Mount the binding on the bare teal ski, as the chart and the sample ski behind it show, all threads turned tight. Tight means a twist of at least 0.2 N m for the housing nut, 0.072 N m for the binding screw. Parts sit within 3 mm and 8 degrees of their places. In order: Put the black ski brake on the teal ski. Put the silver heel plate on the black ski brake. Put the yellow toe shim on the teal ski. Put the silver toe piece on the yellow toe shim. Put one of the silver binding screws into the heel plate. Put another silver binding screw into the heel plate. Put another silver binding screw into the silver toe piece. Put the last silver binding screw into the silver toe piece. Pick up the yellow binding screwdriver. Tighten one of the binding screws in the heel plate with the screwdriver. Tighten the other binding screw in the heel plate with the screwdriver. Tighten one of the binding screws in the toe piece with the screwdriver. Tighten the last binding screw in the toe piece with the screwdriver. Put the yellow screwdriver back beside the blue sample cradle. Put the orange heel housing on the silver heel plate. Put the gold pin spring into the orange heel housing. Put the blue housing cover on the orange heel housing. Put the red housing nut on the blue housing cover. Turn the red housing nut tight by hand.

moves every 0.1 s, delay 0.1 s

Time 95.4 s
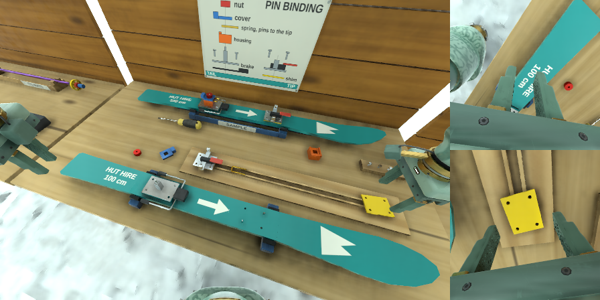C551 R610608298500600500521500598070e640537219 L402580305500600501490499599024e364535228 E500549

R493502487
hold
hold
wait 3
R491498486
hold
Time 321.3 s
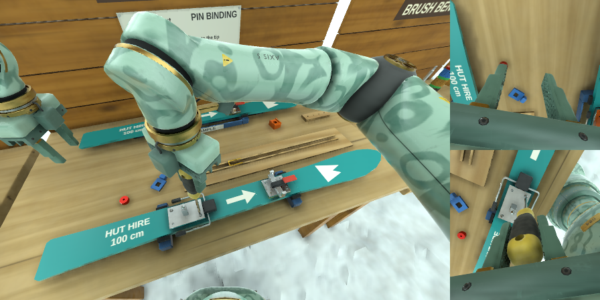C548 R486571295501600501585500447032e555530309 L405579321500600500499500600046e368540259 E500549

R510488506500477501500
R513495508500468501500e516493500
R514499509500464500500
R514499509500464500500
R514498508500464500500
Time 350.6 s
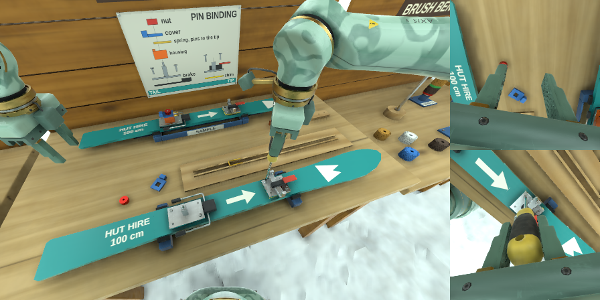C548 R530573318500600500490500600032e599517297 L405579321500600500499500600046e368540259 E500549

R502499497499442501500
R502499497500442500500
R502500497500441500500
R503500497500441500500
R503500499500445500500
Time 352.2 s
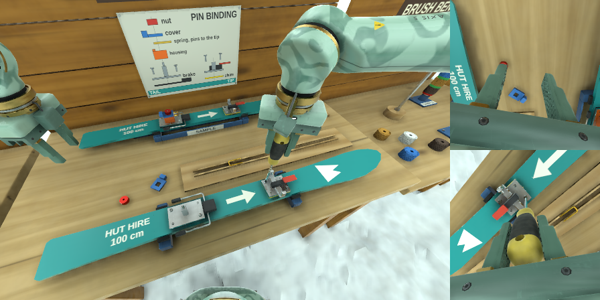C548 R531574317500600500413500550032e600515296 L405579321500600500499500600046e368540259 E500549

R497501502500559500500
R498501502500559500500
R499501502501559500500
R499501503501559500500
R500501503500559500500
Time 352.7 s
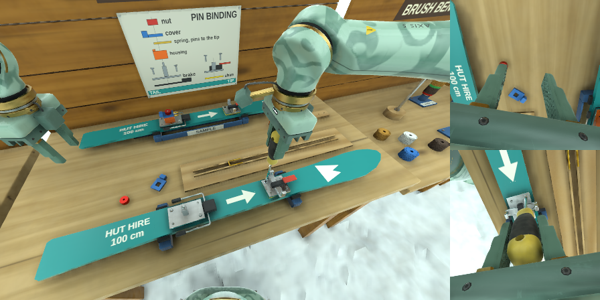C548 R530575318500600500507500600032e599520298 L405579321500600500499500600046e368540259 E500549

R501501503501560500500
R501501503501559500500
R502501502501559500500
R502501502501559500500
R503501501500559500500
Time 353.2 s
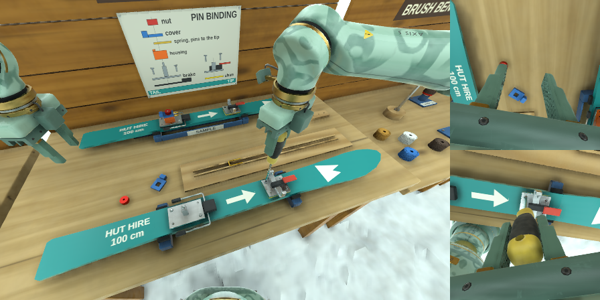C548 R531575320500600500588500547032e600525298 L405579321500600500499500600046e368540259 E500549

R503501501500559500500
R503501500501559500500e502516501
R503501499501559500500
R502501498500559500500
R502501498500559500500
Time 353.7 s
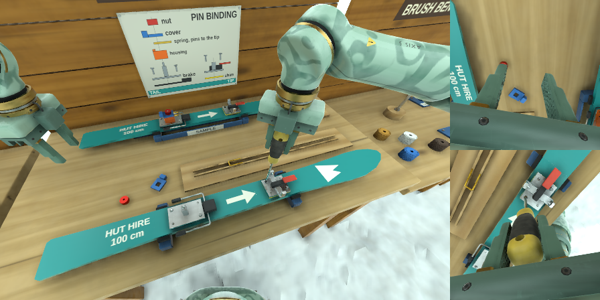C548 R532574319500600500574500432032e601532299 L405579321500600500499500600046e368540259 E500549

R501501497500559500500
R501501497500559500500
R500501497500559500500
R500501497500555500500
R500497498501534501500
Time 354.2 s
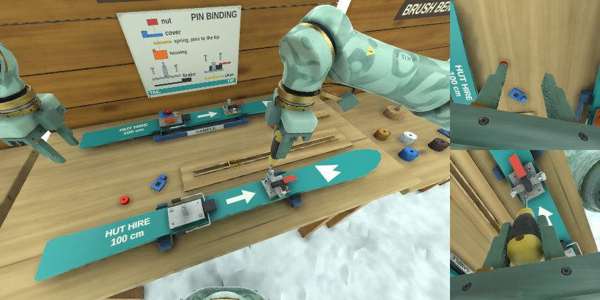C548 R533575318501600500484500401032e600538300 L405579321500600500499500600046e368540259 E500549

R500494499500507501500
R500494501500477501500
R500497502500453500500
R499499502500444500500e502489499
R499499502500442501500
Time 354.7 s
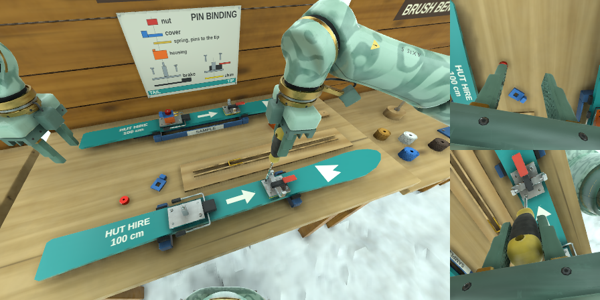C548 R533573319500600500542500409032e600535299 L405579321500600500499500600046e368540259 E500549

R499499502500442501500
R499499502500441500500
R498499501500441500500
R497499500500442501500
R497500499500442501500
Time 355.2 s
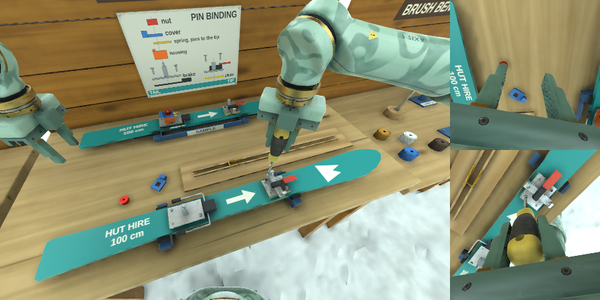C548 R532573320500600500599500488032e600527299 L405579321500600500499500600046e368540259 E500549

R497499499500442501500
R497499499500441501500
R498499498500442500500
R498499497500442500500
R499499497500441501500
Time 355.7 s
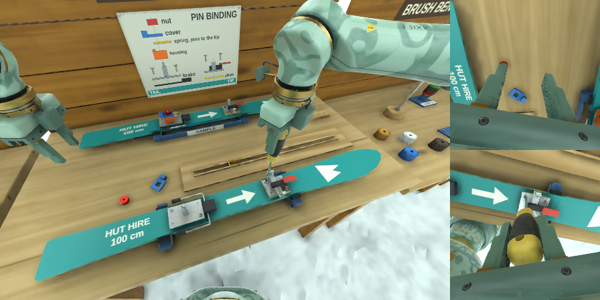C548 R530573319500600500545500589032e599521298 L405579321500600500499500600046e368540259 E500549

R500499496500441501500
R500499496500442501500
R501499497500442500500
R501499497500441500500
R502500497500441500500
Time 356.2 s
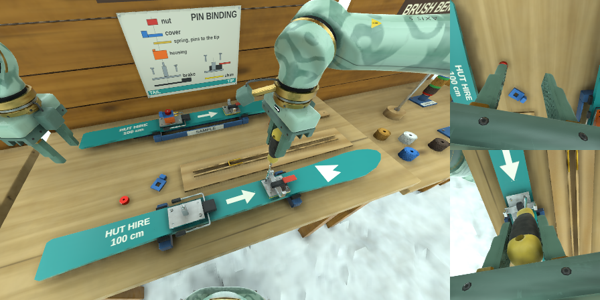C548 R530573317500600500439500579032e600516296 L405579321500600500499500600046e368540259 E500549

R503499497500441500500
R503500498499442500500
R503501499499446500500
R502500499500466500500
R501499499500489500500
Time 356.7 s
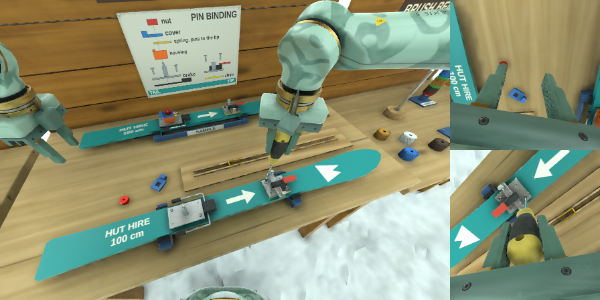C548 R532573317500600500400500507032e600513295 L405579321500600500499500600046e368540259 E500549

R500499499500498500500
hold
R500500500
R500502500
R499505499500504500500
R498504499501525500500
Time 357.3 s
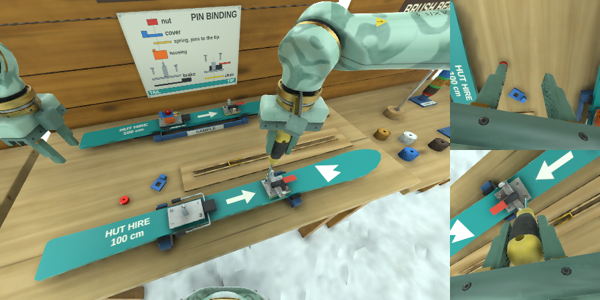C548 R532574317500600500400500506032e600514295 L405579321500600500499500600046e368540259 E500549

R497501500501546500500
R497501501500556500500
R498501502500559500500e500513503
R498501502501560500500
R499501502501560500500
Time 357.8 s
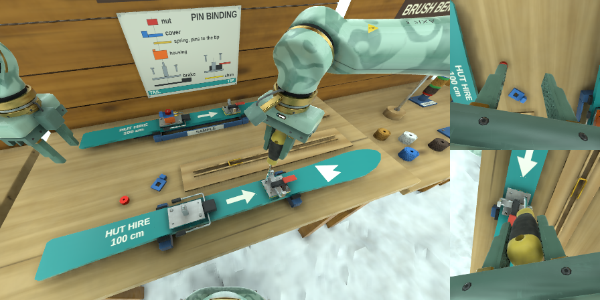C548 R530575317501600500444501583032e599518297 L405579321500600500499500600046e368540259 E500549

R499501503501559500500
R500501503500559500500
R501501503500559500500
R502501502501559500500
R502501502501559500500
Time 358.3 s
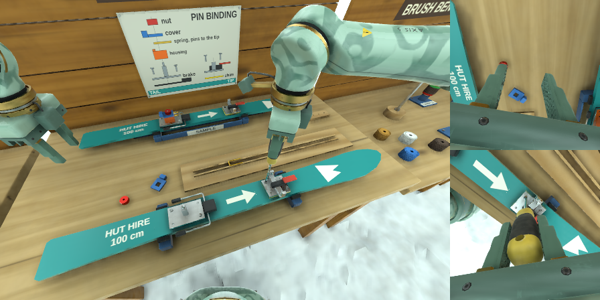C548 R530575319501600500550500587032e599523298 L405579321500600500499500600046e368540259 E500549

R502501502500559500500
R503501501500559500500
R503501500501559500500
R503501499501559500500
R503501499500559500500
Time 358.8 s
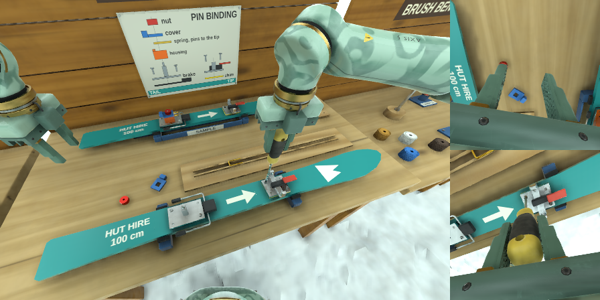C548 R531575320501600500600499493032e600528299 L405579321500600500499500600046e368540259 E500549

R502501499500559500500
R502501498500559500500e501519501
R502501497500559501500
R501501497500560501500
R500501496500559501500
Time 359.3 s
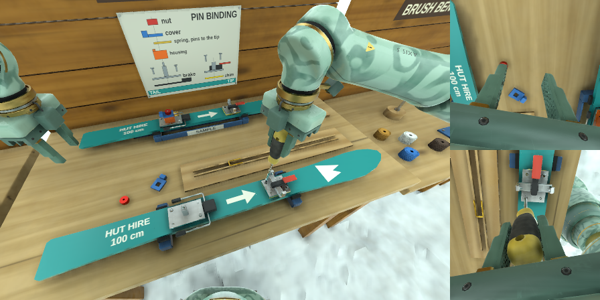C548 R533575319501600500526500403032e600536299 L405579321500600500499500600046e368540259 E500549

R499501496500559500500
R498501496500559501500
R498501497500557501500
R499501498500542502500
R501499500500489500500
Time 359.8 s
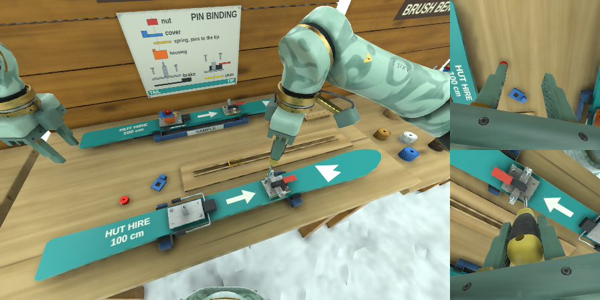C548 R532575317501600500434501425032e598543300 L405579321500600500499500600046e368540259 E500549

hold
hold
hold
hold
R500499499500502500500
R500498499500505500500
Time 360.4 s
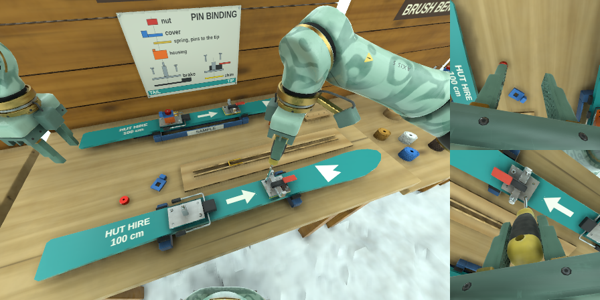C548 R533574317501600500451501413032e599541300 L405579321500600500499500600046e368540259 E500549

R500497499
R500496500
R500495500
R500494499
R500495499
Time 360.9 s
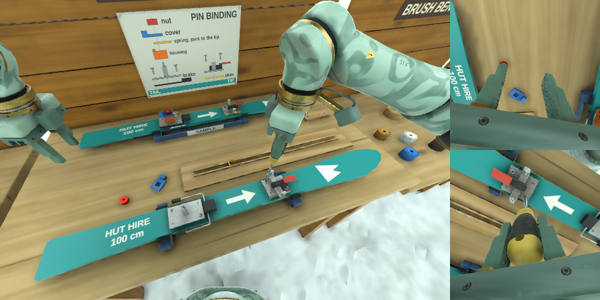C548 R533573317501600500448501415032e599540300 L405579321500600500499500600046e368540259 E500549

hold
hold
hold
R500485500500498500500
R501472500500494500500
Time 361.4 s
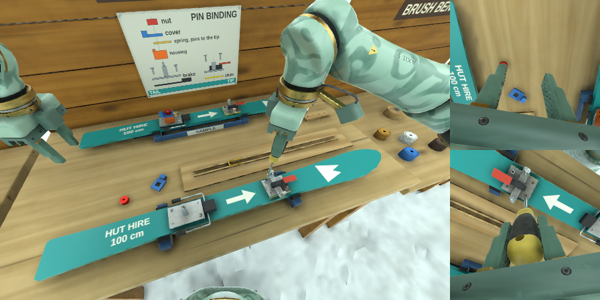C548 R533568317501600500450501413032e598538300 L405579321500600500499500600046e368540259 E500549

R502477499500482500500
R504490499500470500500
R505497500500465500500
R505498501500463501500
R504499500500463501500
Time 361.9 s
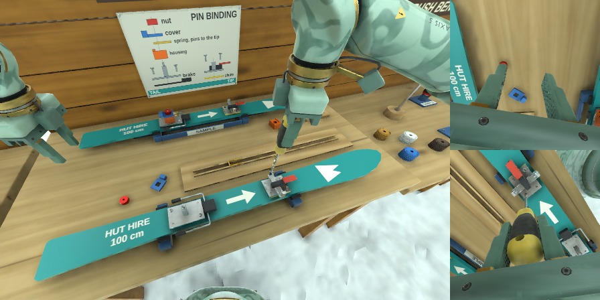C548 R534564318501600501500501400032e601530298 L405579321500600500499500600046e368540259 E500549

R504499500500463500500
R504500500500463500500
R503499500500463500500
R503499500500464500500
R503499500500463501500
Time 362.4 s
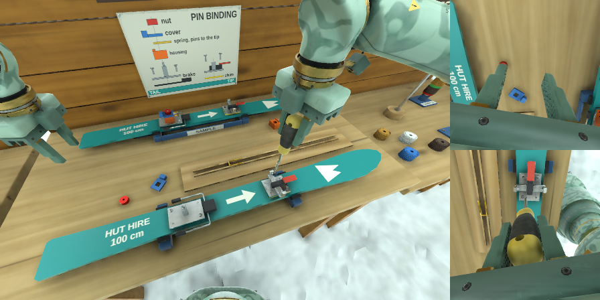C548 R536564318500600501571500429032e603525296 L405579321500600500499500600046e368540259 E500549

R502499500500463501500
R502499499500463500500
R502500499500463500500
R502499499500463500500
R502499499500463500500
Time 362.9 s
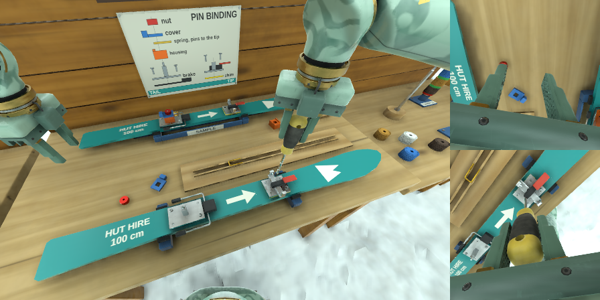C548 R538564318500600501600500493032e605522294 L405579321500600500499500600046e368540259 E500549

R502499498500463501500
R502500498500463501500
R502499498500463500500
R502499498500463500500
R502499497500463500500
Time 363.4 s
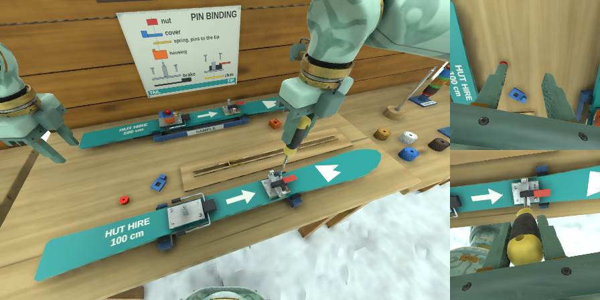C548 R538564317499600500584501554032e607518293 L405579321500600500499500600046e368540259 E500549

R502499497500463500500
R502499497500463500500
R503499497500463500500
R503499496500463500500
R503499496500463501500
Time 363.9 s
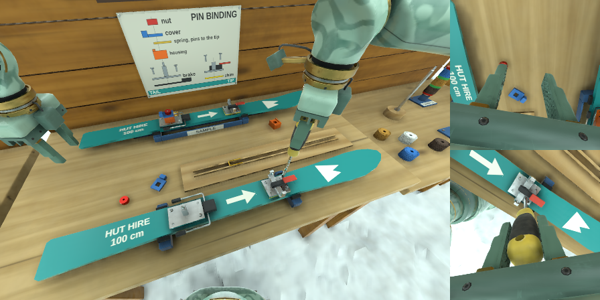C548 R540564315500600500521500598032e608516291 L405579321500600500499500600046e368540259 E500549

R503499496500463501500
R504499496500463500500
R504500496500464500500
R504500496500463500500
R505499496500463500500
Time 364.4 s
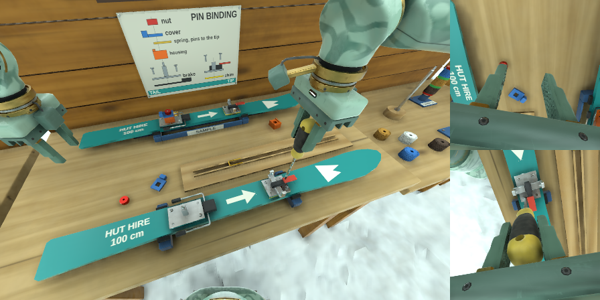C548 R542564313500600500453500588032e610514288 L405579321500600500499500600046e368540259 E500549

R505499497500463500500
R505499497500463500500
R505499497500463500500
R505500497500464500500
R505504497500467500500
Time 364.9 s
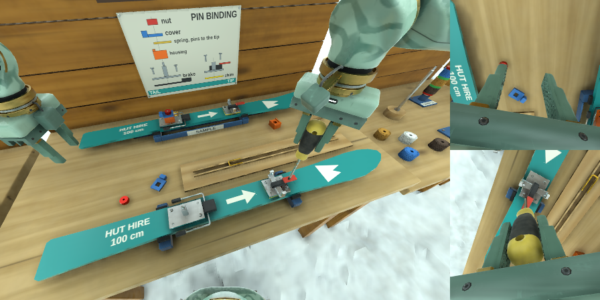C548 R545564312500600500410500543032e612512286 L405579321500600500499500600046e368540259 E500549

R504509498500473500500
R503515498500484500500
R501517499500494500500
R500511499
R500503500
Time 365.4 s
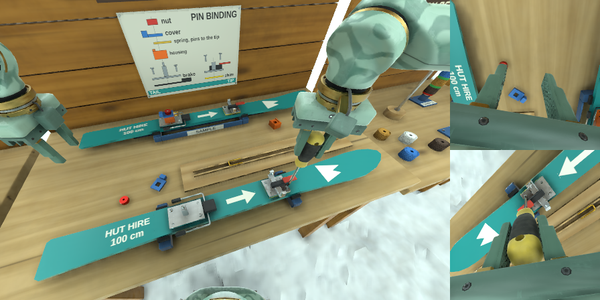C548 R546571312500600500401500517032e613515286 L405579321500600500499500600046e368540259 E500549

R500499499500500500500
R500499499
hold
R501502500
R501504500
R500503499
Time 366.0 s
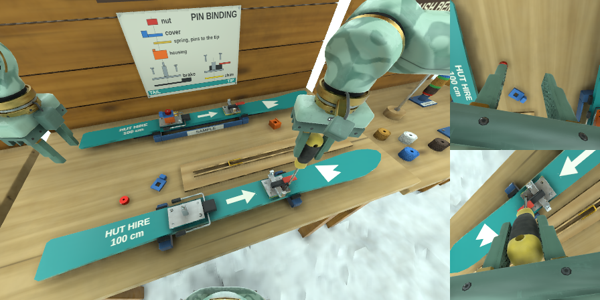C548 R546572312500600500401500517032e614515286 L405579321500600500499500600046e368540259 E500549

hold
hold
hold
R500503500
R500506500500504500500
R499504500500524500500
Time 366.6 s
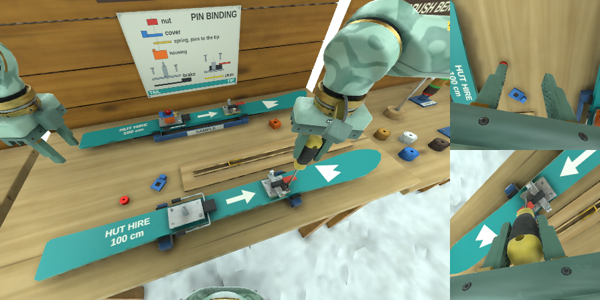C548 R546573312500600500402500518032e614516286 L405579321500600500499500600046e368540259 E500549

R498501500500546500500
R497501501500557500500
R498501502500559500500
R499501503500559500500
R499501503500559500500
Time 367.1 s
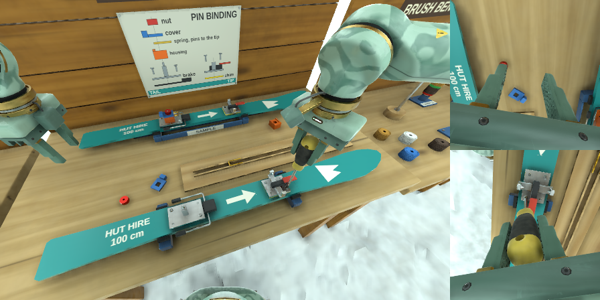C548 R545573313500600500453500588032e613520288 L405579321500600500499500600046e368540259 E500549

R500501503500560500500
R500501503501559500500
R501501502500559500500
R502500502500559500500
R503501502500559500500
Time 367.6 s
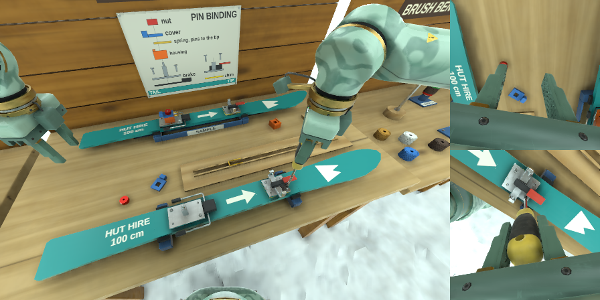C548 R545574315500600500560500580032e613525289 L405579321500600500499500600046e368540259 E500549

R503501501500558500500
R503501500500558500500
R503501500500559500500
R503501499500559500500
R502501498500558500500
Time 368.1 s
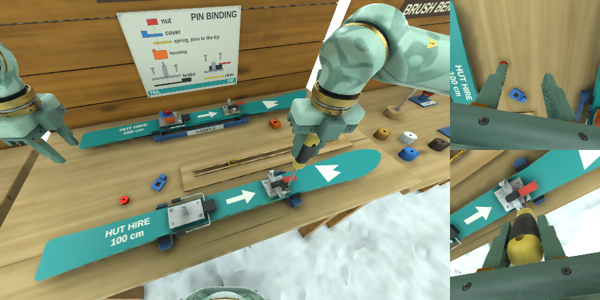C548 R547574315500600500598500481032e614530289 L405579321500600500499500600046e368540259 E500549

R502501498500558500500
R501501497500558500500
R501501497500558500500
R500501496500559500500e500517501
R500501496500559501500e497519502
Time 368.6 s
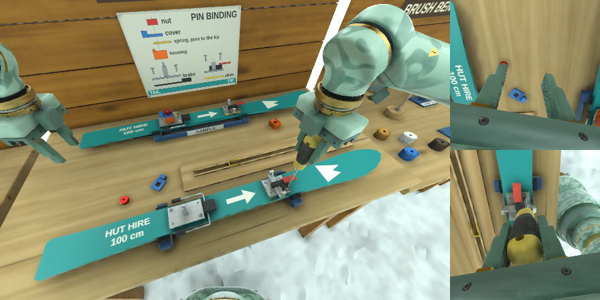C548 R548574314501600500525500403032e613537290 L405579321500600500499500600046e368540259 E500549

R499500497500554501500
R499497498500533501500
R499493499500507501500
R500494500500477501500
R501497502500453501500
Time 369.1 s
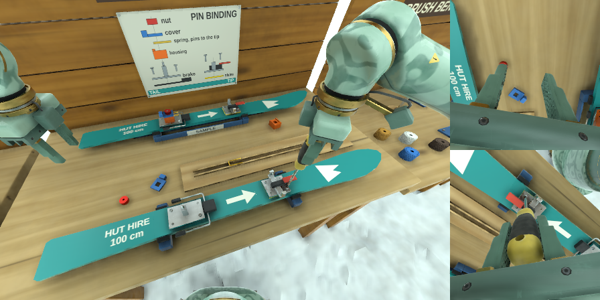C548 R547572313500600500470500405032e613538290 L405579320500600500499500600046e368540259 E500549

R500499503500444501500
R499499503500443500500
R499499502500442500500
R499499502500442500500
R498499501500442501500
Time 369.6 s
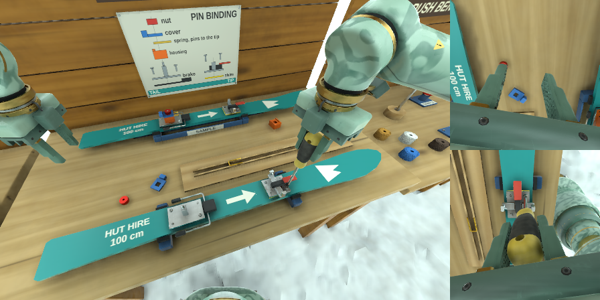C548 R547572314500600500570499428032e614531290 L405579320500600500499500600046e368540259 E500549

R497499501500441501500
R497499500500442501500
R497499499500441500500
R498499499501442500500
R498499499500442501500
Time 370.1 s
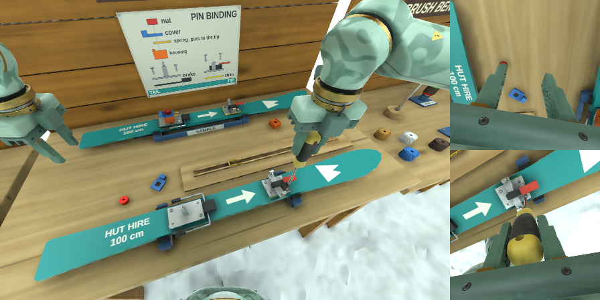C548 R546572315501600500595499532032e613525289 L405579320500600500499500600046e368540259 E500549

R498499498500441501500
R498499497500442501500
R499499496500442500500
R500499496500441500500
R500500496500442500500
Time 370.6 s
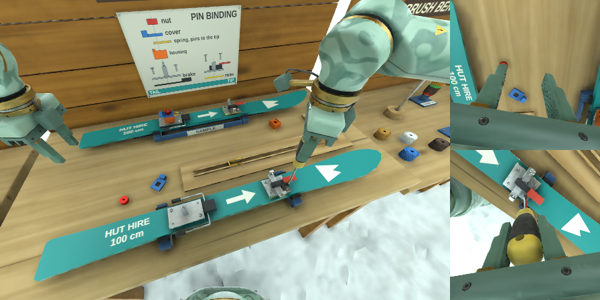C548 R545572313500600500502500600032e613520288 L405579321500600500499500600046e368540259 E500549

R501499497500442501500
R502499497499441501500
R502499497499441500500
R502500497500442500500
R503501498500446500500
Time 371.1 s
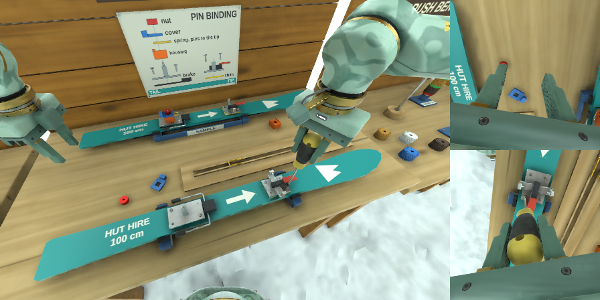C548 R546572312500600500411500545032e614517286 L405579320500600500499500600046e368540259 E500549

R502500499500466500500
hold
hold
R500500499500500500500
hold
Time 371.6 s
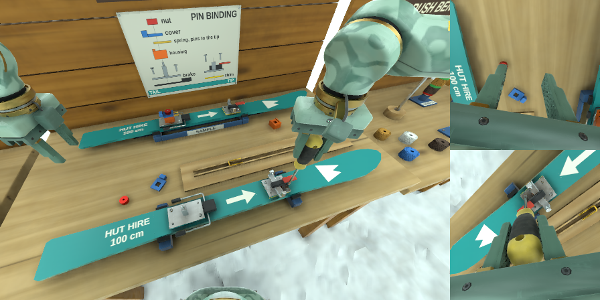C548 R546572312500600500401500517032e614516286 L405579320500600500499500600046e368540259 E500549

R500503499
R499505499500504500500
R498504500501524500500
R497501501500546500500
R497501502500557500500
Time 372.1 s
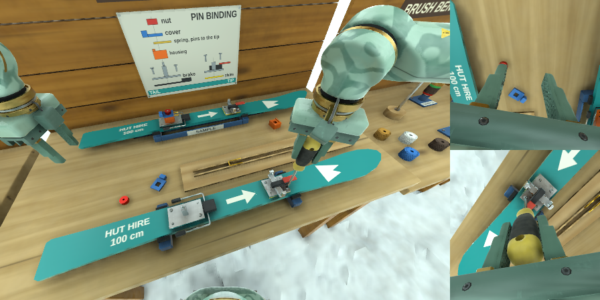C548 R545574312500600500414500550032e613518287 L405579321500600500499500600046e368540259 E500549

R498501502500559500500
R499501503500559500500
R500501503500559500500
R500501503501559500500
R501501503501558500500
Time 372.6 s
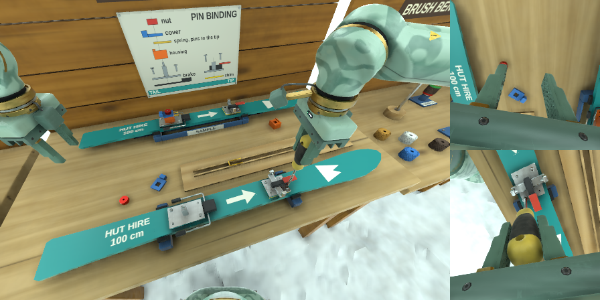C548 R545574314500600500520500598032e612522289 L405579321500600500499500600046e368540259 E500549

R502501503500558500500
R502501503500559500500
R503501502500559499500
R503501501500559500500
R503501500500559500500
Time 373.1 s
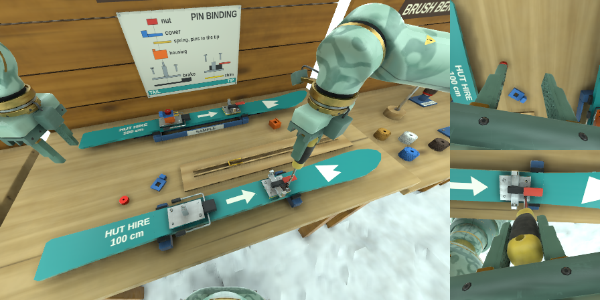C548 R546574315500600500593500536032e613527290 L405579321500600500499500600046e368540259 E500549

R503501499500558500500
R503501498500559500500
R503501498500559500500
R503501497500558500500
R502501497499559500500
